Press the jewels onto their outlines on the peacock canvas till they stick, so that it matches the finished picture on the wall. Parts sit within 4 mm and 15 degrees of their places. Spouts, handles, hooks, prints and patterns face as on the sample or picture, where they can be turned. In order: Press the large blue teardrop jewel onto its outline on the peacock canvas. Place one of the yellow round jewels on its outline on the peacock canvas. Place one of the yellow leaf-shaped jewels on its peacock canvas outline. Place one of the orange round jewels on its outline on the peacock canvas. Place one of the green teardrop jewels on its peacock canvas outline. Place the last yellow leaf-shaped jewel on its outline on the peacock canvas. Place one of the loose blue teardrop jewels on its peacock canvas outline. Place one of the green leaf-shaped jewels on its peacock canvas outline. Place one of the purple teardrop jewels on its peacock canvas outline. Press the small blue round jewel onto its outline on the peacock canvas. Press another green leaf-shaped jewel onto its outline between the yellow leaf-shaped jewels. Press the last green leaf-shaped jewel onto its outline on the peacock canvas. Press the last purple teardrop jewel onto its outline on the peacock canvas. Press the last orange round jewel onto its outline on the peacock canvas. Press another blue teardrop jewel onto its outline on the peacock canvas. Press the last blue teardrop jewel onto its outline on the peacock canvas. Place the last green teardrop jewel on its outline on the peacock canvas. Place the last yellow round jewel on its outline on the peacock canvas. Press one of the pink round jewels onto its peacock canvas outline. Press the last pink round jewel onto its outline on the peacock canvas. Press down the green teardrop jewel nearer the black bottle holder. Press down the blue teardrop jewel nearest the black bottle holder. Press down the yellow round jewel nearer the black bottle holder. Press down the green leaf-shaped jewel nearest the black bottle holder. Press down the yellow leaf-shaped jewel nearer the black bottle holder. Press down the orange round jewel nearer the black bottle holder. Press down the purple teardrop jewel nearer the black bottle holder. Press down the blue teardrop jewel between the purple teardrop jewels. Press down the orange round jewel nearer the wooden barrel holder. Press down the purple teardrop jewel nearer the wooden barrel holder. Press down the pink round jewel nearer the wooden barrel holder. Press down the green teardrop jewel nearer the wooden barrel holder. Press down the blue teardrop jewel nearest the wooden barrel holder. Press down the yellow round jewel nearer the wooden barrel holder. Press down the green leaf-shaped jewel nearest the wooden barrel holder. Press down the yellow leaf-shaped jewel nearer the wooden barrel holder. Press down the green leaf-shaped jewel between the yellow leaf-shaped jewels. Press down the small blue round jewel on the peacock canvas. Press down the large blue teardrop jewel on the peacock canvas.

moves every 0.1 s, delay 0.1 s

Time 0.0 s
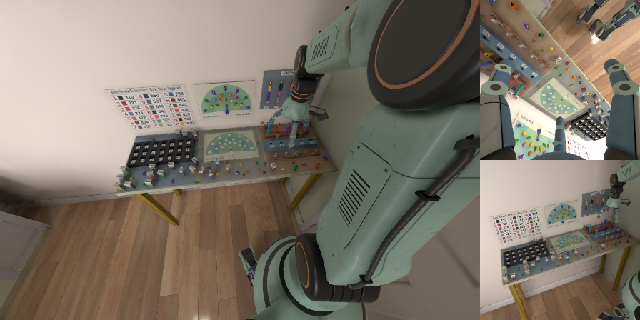C554 R545612366500600500410500456142t500418647i571541647m429541647e543511286

hold
B504499495
B513495481
B524490463
B534485448
B539482440
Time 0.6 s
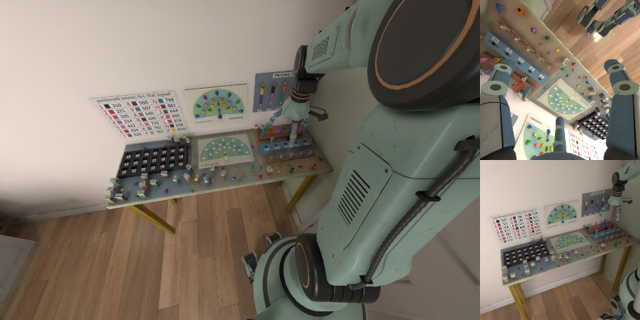C554 R546611366500600500410500456142t500418647i571541647m429541647e543511284

B541482438
B536484444
B529487455
B518492472
B507497489
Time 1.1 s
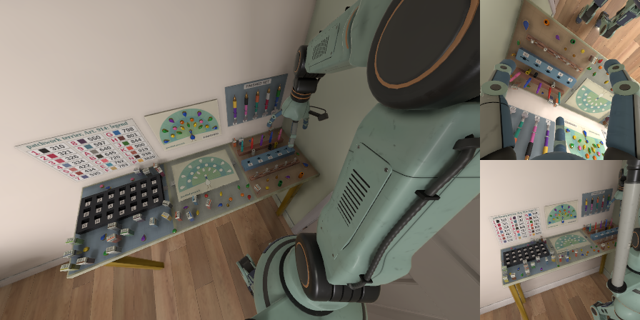C554 R545612365500600500410500456142t500418647i571541647m429541647e543511285

hold
hold
hold
hold
hold
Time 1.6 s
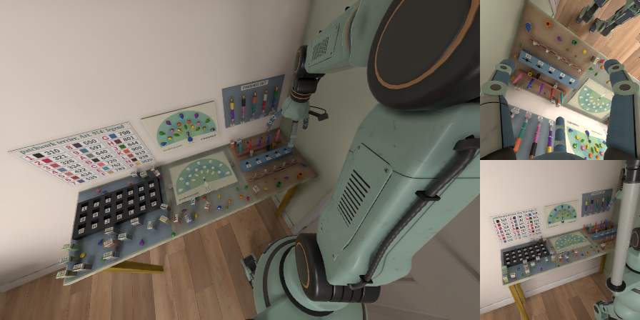C554 R545612366500600500410500456142t500418647i571541647m429541647e543511286

hold
hold
hold
hold
hold
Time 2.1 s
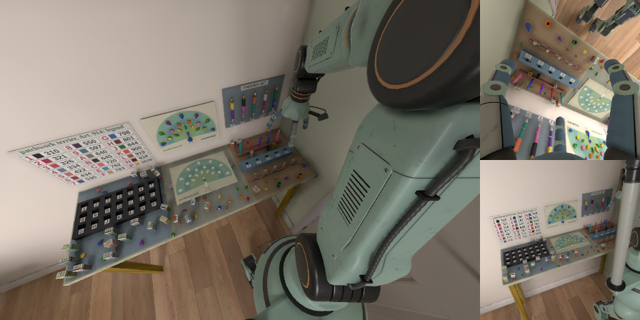C554 R545612366500600500410500456142t500418647i571541647m429541647e543511286

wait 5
Rt500501500i499500500m501500500
R502498501500502500500t500512500i490494500m510494500
R505497501500504500500
R507497501500505500500t500510499i491495499m509495499
R508497502500506499500t500507499i491495499m509495499
R512497503500509499500t500506500i490495500m510495500
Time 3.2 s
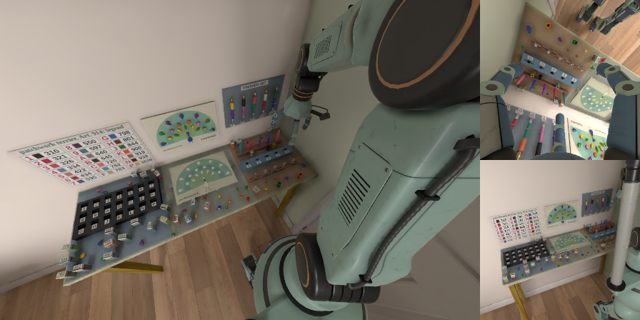C554 R548610367501600500407501463118t500432646i558533647m442534647e543511287

R517498504500512499500t500505500i490494500m510494500
R520498505500514499500t500506500i489494500m511494500
R520498506501515499500t500507500i490494500m510494500
R522499506501516498500t500508500i490494500m510494500
R523500506501517498500t500508500i490494496m510494496
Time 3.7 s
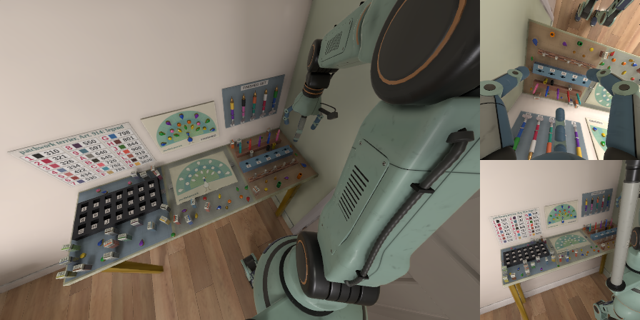C554 R558609369502600500401502486091t500441646i544526647m456526647e546512289

R524502506501518498500t500509500i490494492m510494492
R523504505501517499500t500509500i488493487m512493487
R522506506501516499500t500510498i490494490m510494490
R522509506501516498500t500512493i490494494m510494494
R520515505501515498500t500512490i497498498m503498498
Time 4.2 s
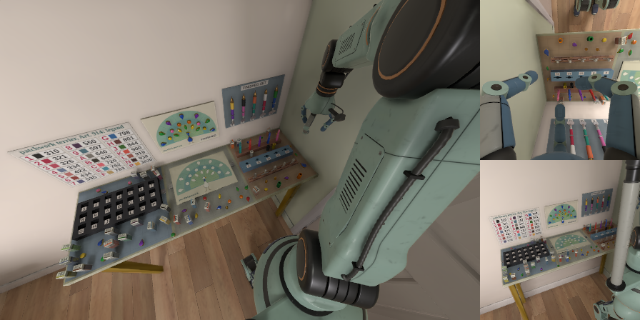C554 R572612373505600501403505522051t500458644i526515633m474515633e549514294

R518521504501514499500t500512489i496498499m504498499
R516525504501512499500t500510492
R515527504501511499500t500508496
R512530503501509499500t500502501i497498499m503498499
R510533503501507499500t500501501i490494495m510494495
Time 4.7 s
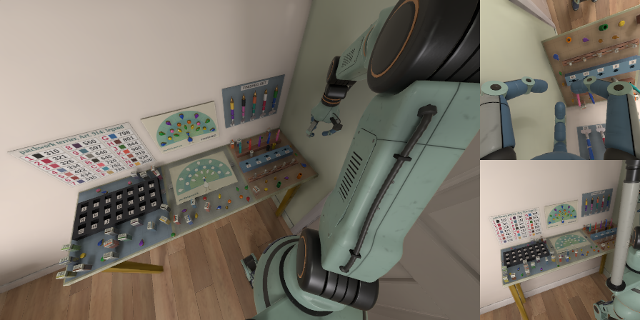C554 R581626375507600501410506543036t500473633i522513632m478513632e553518303

R508533502501506499500t500498499i500499500m500499500
R507534502501505500500t500505498i500499500m500499500
R506535502500504500500t500503499i505503502m495503502
R504534501500503499500
R503534501501503499500i502502501m498502501
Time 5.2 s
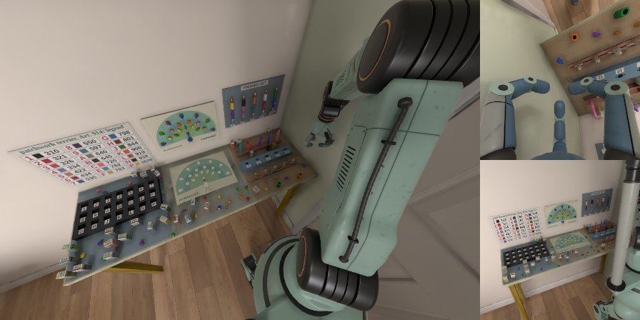C554 R584645376508600501414506551032t500475633i521512632m479512632e557525313

R503534501
R503532501500502500500
R502530501
R501527500
R500523500501501500500
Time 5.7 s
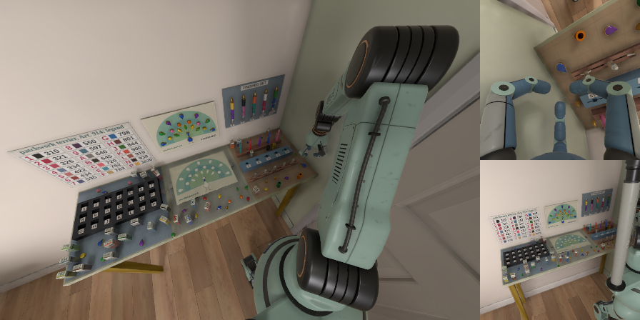C554 R585661376508600501416506554033t500475633i521513632m479512632e560533322

R500519500
R501516500
R501514500
R500512500
R500511500
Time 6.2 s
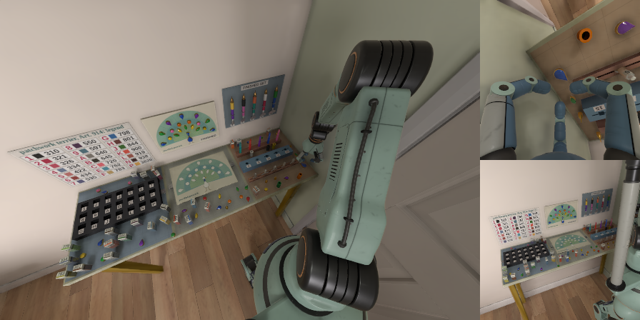C554 R585672376508600501416506555033t500475633i521513632m479512632e562538327

R500510500
R500506500
R500503500
hold
hold
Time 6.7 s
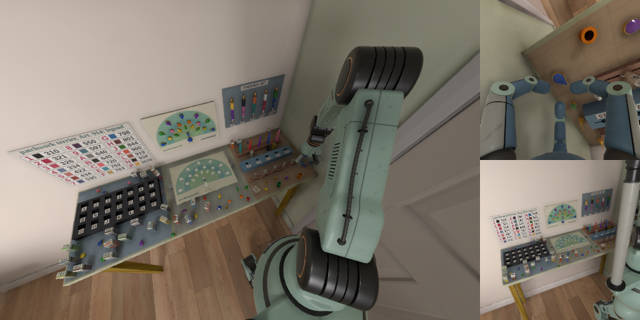C554 R586675377508600501416506555033t500475633i521513632m479512632e562540328

hold
R502505499500502501500
R504511498501504502500
R503519498501504502500
R502525498501503502500
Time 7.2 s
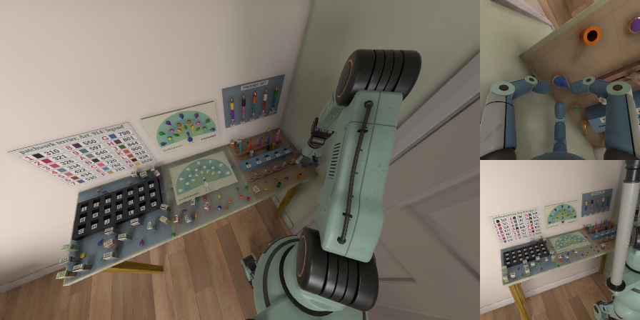C554 R587681376505600502419503559033t500475633i521513632m479512632e564543330

R501520499
R501511500500501500500
R500506500
R500503500
hold
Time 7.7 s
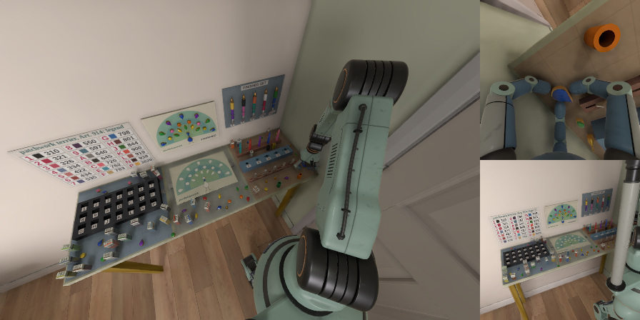C554 R587686375505600502420503560033t500475633i521512631m479512632e566548333

R500501500
Ri501500501
Ri501500502
Rt500506500i497498501m504498500
Rt500505500
Rt500504500i497498501m504498500
Rt500503500i497498501m504497500
Rt500503500i497498501
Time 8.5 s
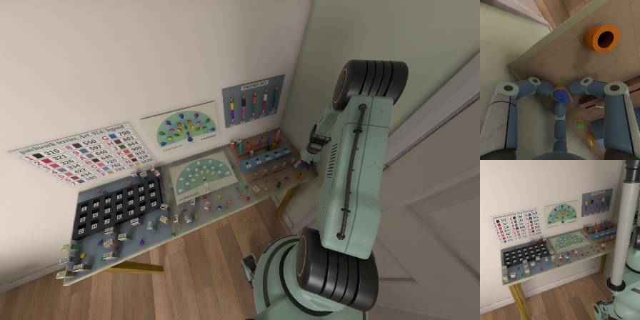C554 R587686375505600502420503560023t500481633i518510632m483510633e566548333

Rt500499500i500500501m501499500
Rt500500499i498499499m503498498
Rt500501498
Rt500503499i496498499m504498498
hold
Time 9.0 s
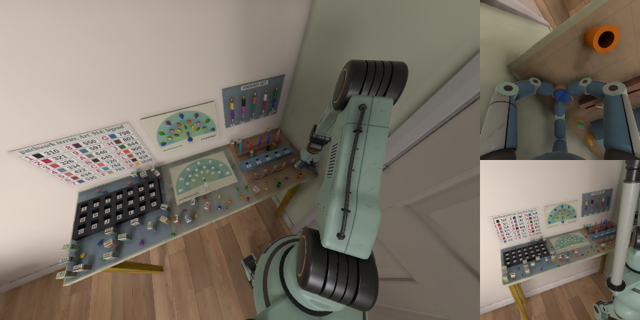C554 R587686375505600502420503560022t500481632i517510631m484509632e566548333

Rt500502499
hold
hold
R501500500
R501499500
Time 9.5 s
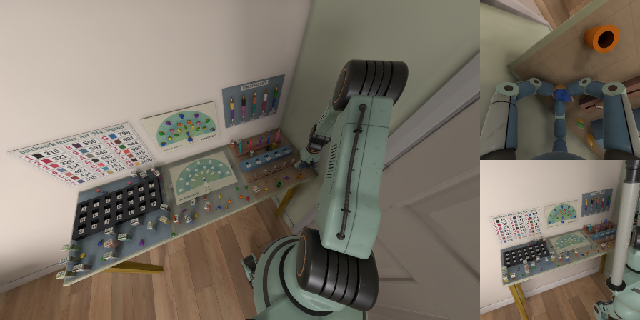C554 R587686375505600502420503560021t500481632i517510632m484509632e566548333

R500492500
R499483500
R494471499
R487463497500501500500
R471465493500503501500
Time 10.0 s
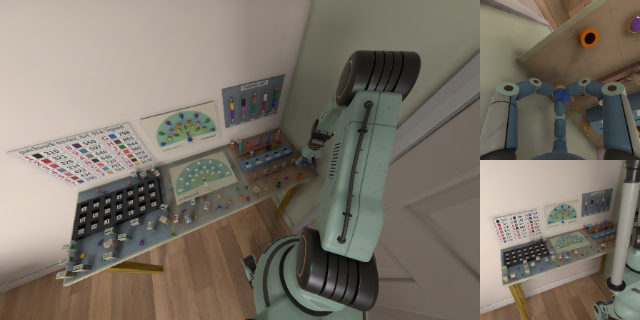C554 R584674375505600502420503560021t500481632i517510632m484509632e562539327

R456473490500504501500
R446485488499505501500
R438494486499506501500
R437500485500506501500
R436501486500506501500
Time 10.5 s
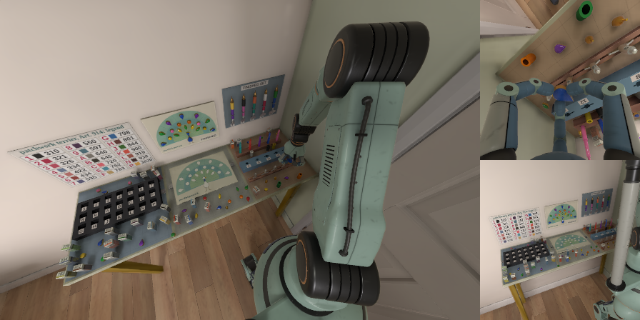C554 R555666368504600502427502568021t500481632i517510632m484509632e546530319

R436501486499506502500
R436500486499506502500i497498497
R436500486500506502500
R436501486500506502500
R437501486499506502500
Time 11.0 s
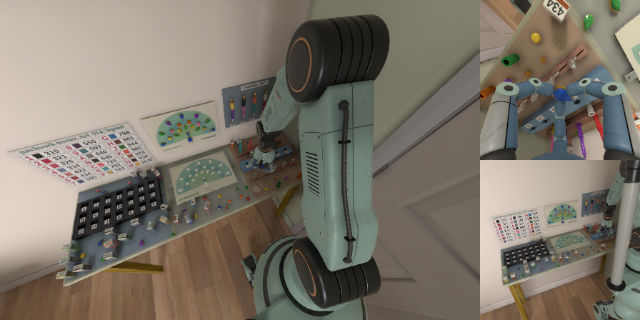C554 R519666359503600501435501576021t500481632i517510631m484509632e529528315

R436500486499506502500
R437500486500506501500
R436501487500506501500
R435503486499506502500
R436505487499506502500
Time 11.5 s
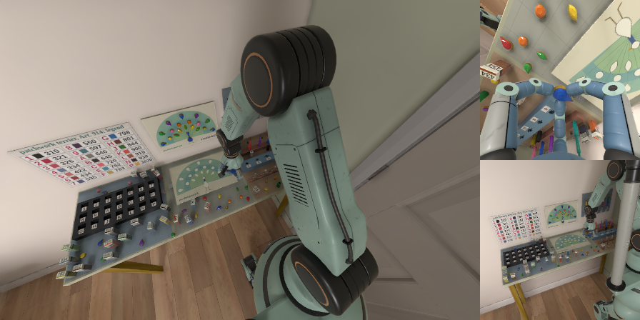C554 R481667350502600500445501584021t500481632i517510631m484509632e512531310

R440510487499506502500
R446515489500505502500
R460521492500503501500
R474525495500502501500
R487521498
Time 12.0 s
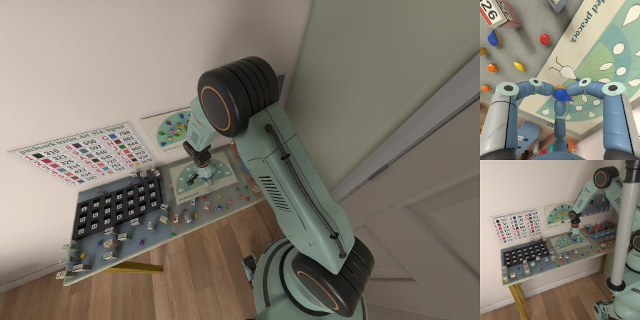C554 R459676345501600500451500587021t500481632i517510631m484509632e497542311

R496514499
R499507500
hold
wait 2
R500501500
R498502499500501500500
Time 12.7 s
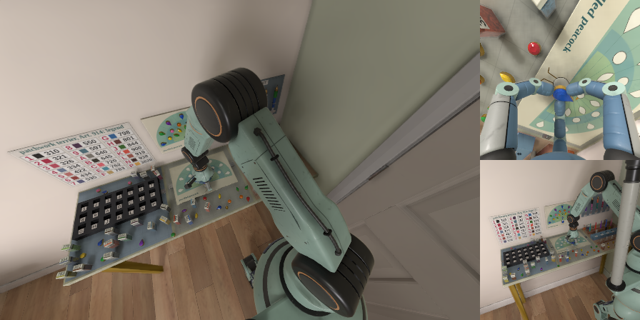C554 R458680344500600500451500587021t500481632i517510631m484509632e495544312

R497502498
R498502498
R499507499
R499511500
R499510500
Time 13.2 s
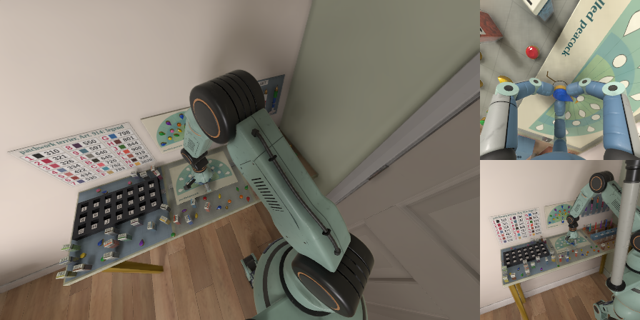C554 R457683344500600500452500588021t500481632i517510631m484509632e493547313

R500506500
R501503500
hold
hold
R500501500t500501500i498499499m501499499
